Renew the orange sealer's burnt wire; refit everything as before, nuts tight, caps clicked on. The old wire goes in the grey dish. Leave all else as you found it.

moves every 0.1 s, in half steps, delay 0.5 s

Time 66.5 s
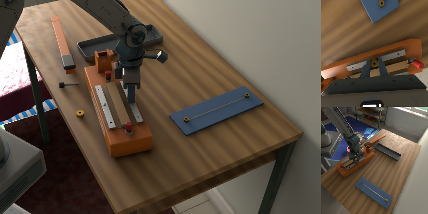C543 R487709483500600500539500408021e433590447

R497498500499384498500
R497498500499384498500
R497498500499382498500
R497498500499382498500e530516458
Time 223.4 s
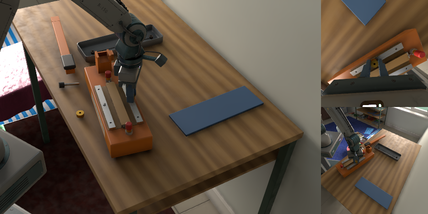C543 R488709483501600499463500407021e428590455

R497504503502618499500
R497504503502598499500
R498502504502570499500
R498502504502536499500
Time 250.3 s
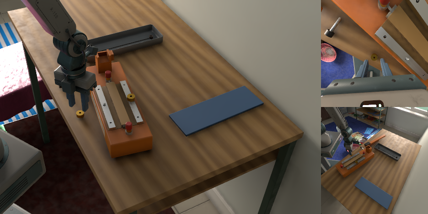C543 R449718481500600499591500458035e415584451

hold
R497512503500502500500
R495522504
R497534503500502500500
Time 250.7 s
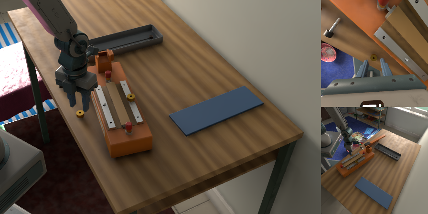C543 R449718481500600499591500458035e415584451

R498538504502502499500
R497536503
R497526503
hold
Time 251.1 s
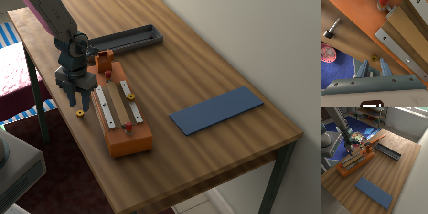C543 R449720482500600499590500457035e416585452

hold
hold
R497502503500500500465
hold
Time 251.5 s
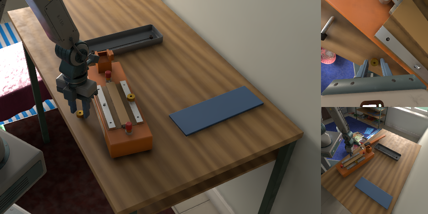C543 R449726482500600500590500457035e420588457

hold
hold
hold
hold
hold
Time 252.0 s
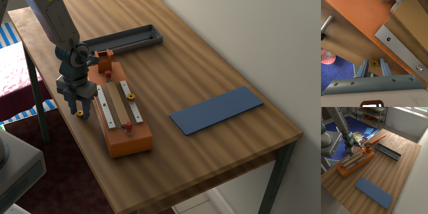C543 R449726482500600500590500457022e421588457

hold
R497502500
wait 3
R497494503
R497482503500496500500
R498466501500484500500
R500454503499468498500
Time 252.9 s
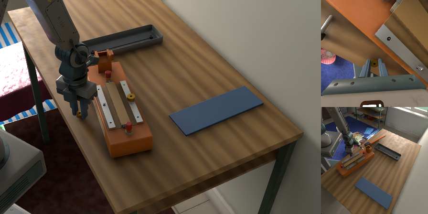C543 R449726482500600500590500457022e421588457

R501444502499446498500
R506438500498430501500
R517442496498418501500
R532450494500412500500
R545462490499408498500
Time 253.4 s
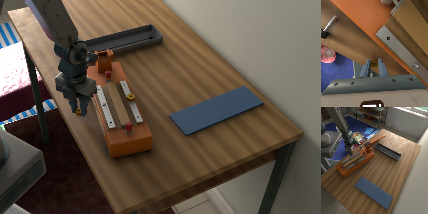C543 R449720482500600500594500467022e416585452

R553470488499410498500
R556476488499416498500
R556480488500426500500
R547486491498438501500
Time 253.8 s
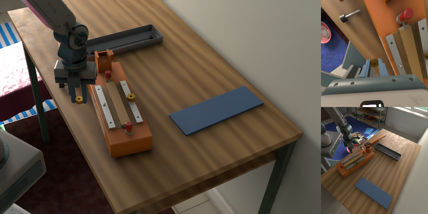C543 R451709481500600500599500513022e410581443

R536496493499450498500
R517512498499460498500
R506526500499470498500
R501530502500482500500
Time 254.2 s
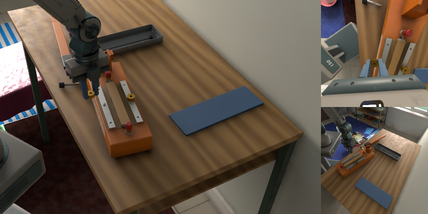C543 R463702478500600500570500571022e412581440

R501524502
R498514501
hold
R497502503
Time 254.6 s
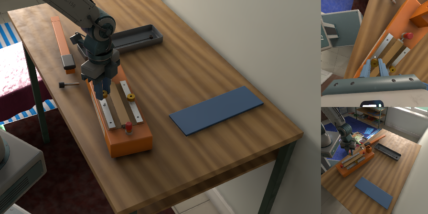C543 R468703476500600500546500589022e417583440

hold
hold
hold
hold
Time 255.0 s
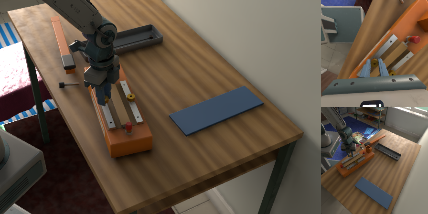C543 R468706476500600500544500590022e419583440

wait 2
R497504503500498500500
R498508504
R498512504
R498514501
R497516500
R498512501
R498502501
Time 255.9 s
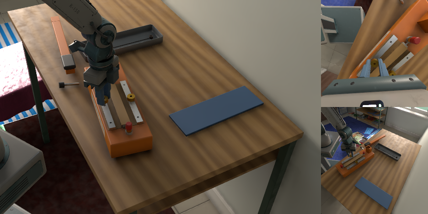C543 R468707477500600500543500590022e419583440

hold
hold
hold
hold
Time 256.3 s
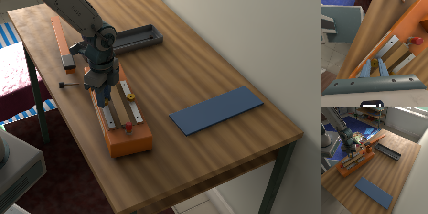C543 R468708477500600500543500590022e421584441

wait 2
R497504503497510500500
R497504503497550500500
R497504503500596500500
R497504503500622500500
R498504501500628500500
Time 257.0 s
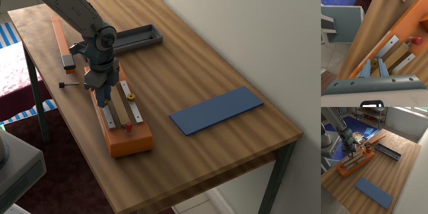C543 R468708477500600500543500590022e421584441

R497504500500628500500
R497504500500628500500
R496504501500628500500
R496504501500628500500
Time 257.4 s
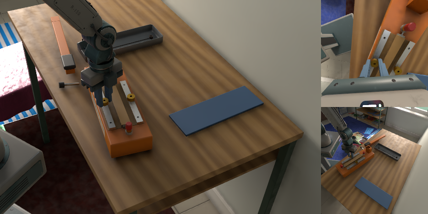C543 R468708477500600499589500545022e419584443

R496504501500628500500
R496504501500628500500
R496504501500628500500
R496504501500628500500
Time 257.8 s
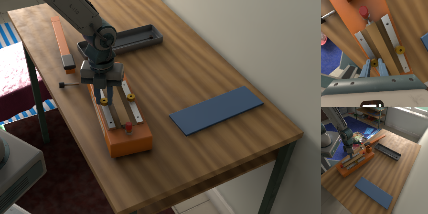C543 R468708477500600499595500469022e417584447

R496504501500628500500
R496504501500628500500
R496504501500628500500
R496504501499628498500
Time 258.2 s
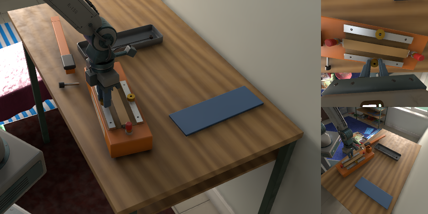C543 R468708477500600499525500403022e415584450

R496504501499628498500
R496504501502628499500
R497504503502628499500
R497504503500624500500
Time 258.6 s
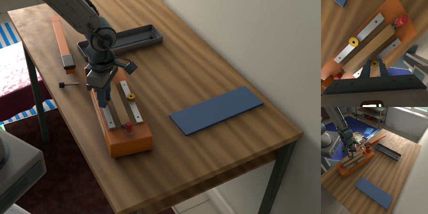C543 R468709477500600500449500414022e413584453

R497504503500606500500
R497504503499580498500
R497504503499546498500
hold
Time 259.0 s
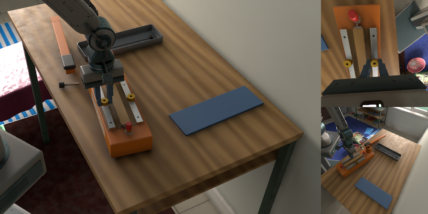C543 R468709477500600500401500485021e410585458

hold
hold
R498500501500500500500
hold
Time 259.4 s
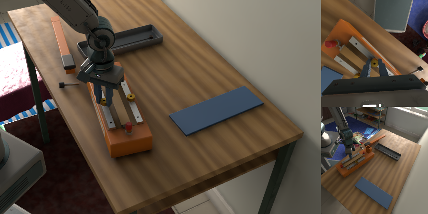C543 R468709477500600499409500542021e408586461

hold
hold
R497502503500500500510
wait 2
R498500501
R498500501500480500500
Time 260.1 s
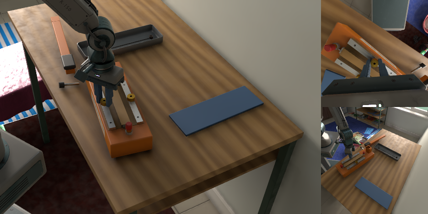C543 R468709477500600499410500544021e408586461

R498502501500434500500
R497502503500394500500
R497502500500376500500
R496500501500372500500
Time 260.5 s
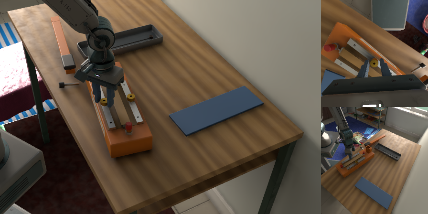C543 R468709477500600499410500543031e408586461

R497502503500372500500
R497502503498372501500
R498502501498372501500
R498500501500372500500
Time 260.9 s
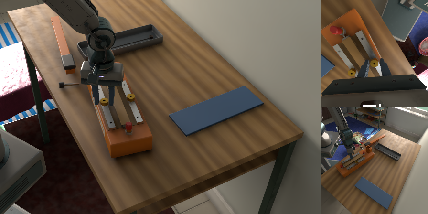C543 R468709477500600499401500484031e410585458

R498500501500372500500
R498502501498372501500
R498502504498374501500
R498502501500374500500
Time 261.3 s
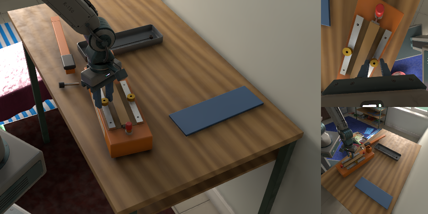C543 R468709477500600499451499413031e413584454

R498502501500372500500
R498502501500372500500
R498502504498372501500
R497502503499372498500
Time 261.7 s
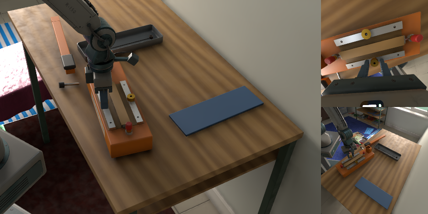C543 R468709477500600500547500412031e415584450

R497502503499372498500
R498502501500372500500
R498502501498372501500
R498502501500382500500
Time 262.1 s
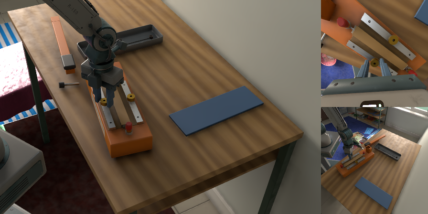C543 R468709477500600499598500482031e417584447

R498502501500402500500
R498502501500430500469
R498502501500464500500
R497502503
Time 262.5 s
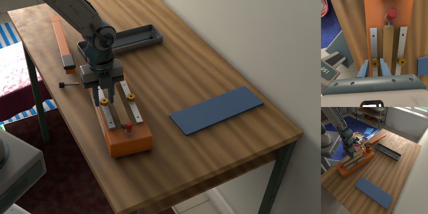C543 R468709477500600499576500565031e419584444

hold
hold
hold
hold
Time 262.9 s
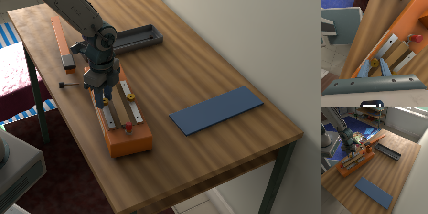C543 R468709477500600500543500590031e420584442

hold
R498502501500518500500
R498502501500564500500
R498504501500606500500
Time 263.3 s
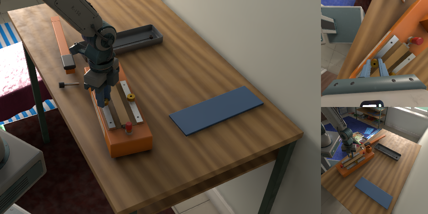C543 R468708477500600500543500590021e420584442

R498504501500624500500
R497504500500626500500
R497504500500628500500
R497504500500628500500
R497504500500628500500
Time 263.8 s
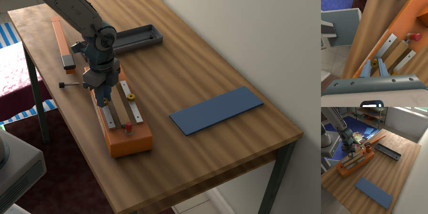C543 R468708477500600500567500575021e419584443

R496504498500628500500
R494504500500628500500
R494504500500628500500
R494504500500628500500
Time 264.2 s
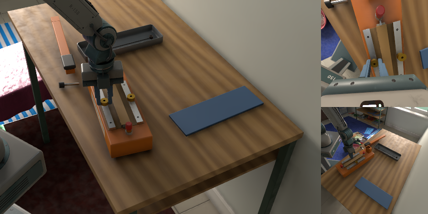C543 R468709477500600500600500495021e417584447

R494504500500628500500
R493504501500628500500
R493504501500628500500
R494504502500628500500
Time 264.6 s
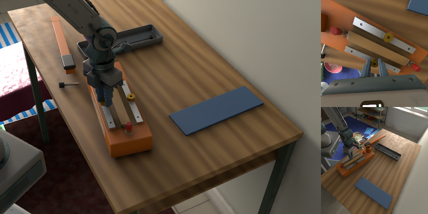C543 R469709477500600500559500419021e415584450

R494504502500628500500
R494504502500628500500
R494504502502628499500
R495504504502628499500
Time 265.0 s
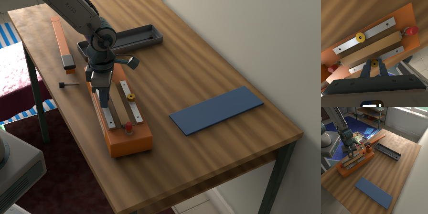C543 R469709477500600500474500403021e413584453

R495502504502618499500
R495502504500598500500
R498502504500570500500
R498502504500536497500
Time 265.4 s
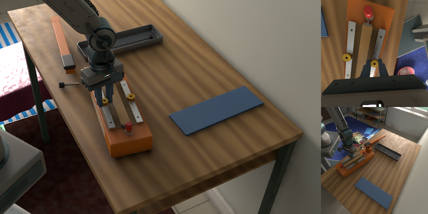C543 R468709476500600499408500460021e410585457

R498502504500512497500
hold
hold
R498502504500498500510
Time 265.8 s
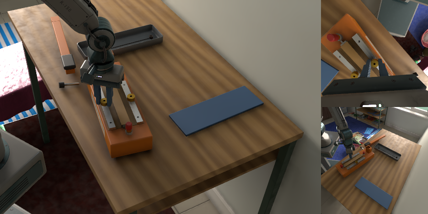C543 R468709476500600499408500538021e408586462

hold
hold
hold
R497502503500482500500
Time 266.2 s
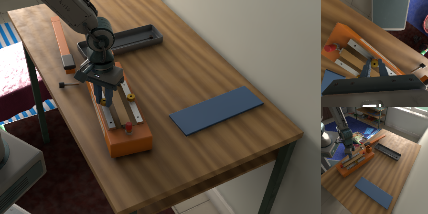C543 R468709476500600499410500544021e408586462

R497502503500436500500
R498502501500394500500
R497500500500374500500
R498500501500372500500
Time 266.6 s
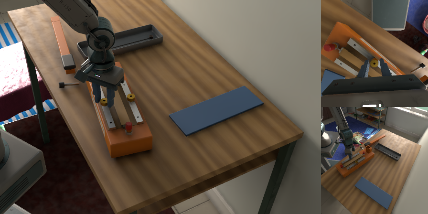C543 R468709477500600499410500543031e408586462

R498500501498372501500
R498502501497374500500
R497502503500374500500
R496502501500372500500
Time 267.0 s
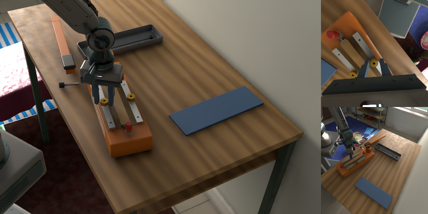C543 R468709477500600500401500483031e410585458

R498502501498372501500
R498502501498372501500
R500502503498372501500
R498502501500372500500
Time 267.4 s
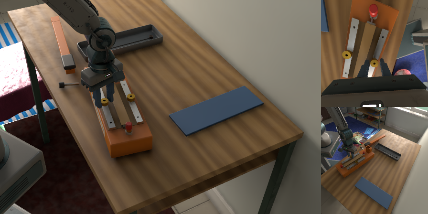C543 R468709477500600499451500413031e413584454

R497502503500374500500
R497502503500374500500
R498502501500372500500
R498502501500372500500
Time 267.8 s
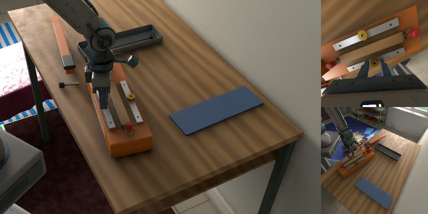C543 R468709477500600499537499407031e415584451

R498502501497372500500
R497502503497372500500
R497502503500372500500
R498502501500382500500
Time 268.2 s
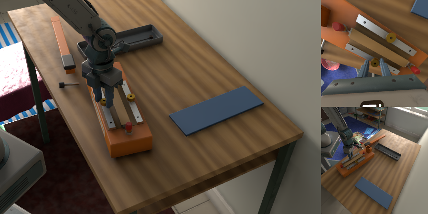C543 R468709477500600500596500471031e417584447

R498502501500402500500
R498502504500430500469
R498502501500464500500
R498502501500488500500
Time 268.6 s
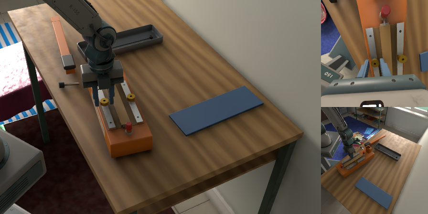C543 R468709477500600499588500547031e419584444

hold
R498502501500518500500
R498502501500564500500
R498502501500606500500
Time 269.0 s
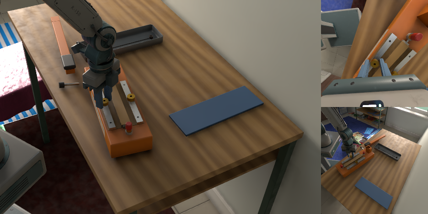C543 R468709477500600500545500589022e420584442

R498502501500626500500
R497502500500628500500
R497502500500628500500
R497502500500628500500
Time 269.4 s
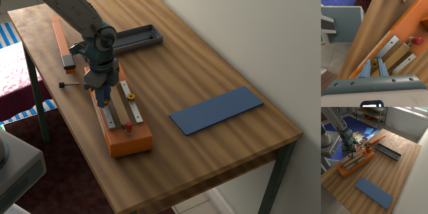C543 R468709477500600500558500581021e420584443

R497502500500628500500
R496502498500628500500
R494502500500628500500
R494502500500628500500
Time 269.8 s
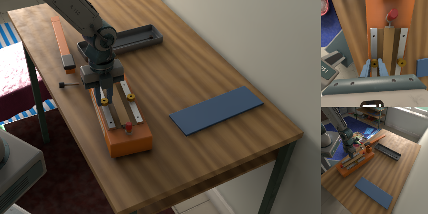C543 R468709477500600500598500518021e418584446

R494502500500628500500
R494502500500628500500
R493502501500628500500
R493502501500628500500
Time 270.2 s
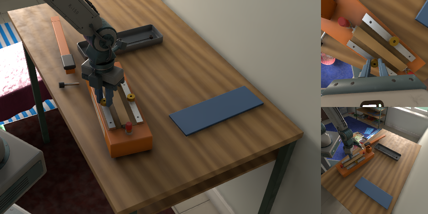C543 R469709477500600500568500427021e416584449

R494502502500628500500
R494502502502628499500
R494502502502628499500e500504516
R494502502502628499500
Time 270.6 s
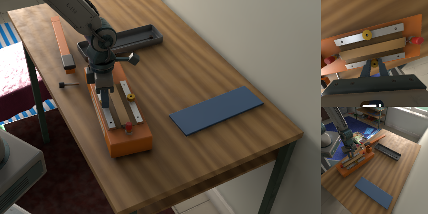C543 R469709477500600500496500400021e414584453

R495502504502628499500
R495502504500620497500
R495502504499598498500
R498502504499570498500
